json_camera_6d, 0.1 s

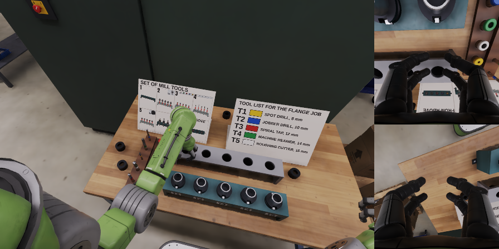R 599 301 579, 0 62 79, -88 -38 30, 40, tips 19 -28 147, 18 28 147, -18 28 146, -18 -28 146. L -13 137 826, 0 62 78, -96 -20 17, 26, tips 19 21 146, 18 -21 146, -18 -21 146, -18 21 146. Base. Camera 881, 0 -62 -79
{"right": {"position": [0.599, 0.301, 0.579], "rotation": [-0.483, 0.687, -0.543, -0.876, -0.382, 0.296], "gripper": 0.040, "thumb": [0.019, -0.028, 0.147], "index": [0.018, 0.028, 0.147], "middle": [-0.018, 0.028, 0.146], "ring": [-0.018, -0.028, 0.146]}, "left": {"position": [-0.013, 0.137, 0.826], "rotation": [-0.264, 0.755, -0.600, -0.964, -0.204, 0.168], "gripper": 0.026, "thumb": [0.019, 0.021, 0.146], "index": [0.018, -0.021, 0.146], "middle": [-0.018, -0.021, 0.146], "ring": [-0.018, 0.021, 0.146]}, "base": [0.000, 0.000, 0.000]}

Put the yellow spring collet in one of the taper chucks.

{"right": {"position": [0.599, 0.300, 0.579], "rotation": [-0.483, 0.687, -0.543, -0.876, -0.382, 0.296], "gripper": 0.040, "thumb": [0.019, -0.029, 0.146], "index": [0.018, 0.028, 0.147], "middle": [-0.018, 0.029, 0.146], "ring": [-0.018, -0.028, 0.146]}, "left": {"position": [-0.059, 0.126, 0.855], "rotation": [-0.248, 0.763, -0.597, -0.969, -0.196, 0.152], "gripper": 0.016, "thumb": [0.019, 0.018, 0.146], "index": [0.018, -0.017, 0.145], "middle": [-0.018, -0.017, 0.145], "ring": [-0.018, 0.017, 0.145]}, "base": [0.000, 0.000, 0.000]}
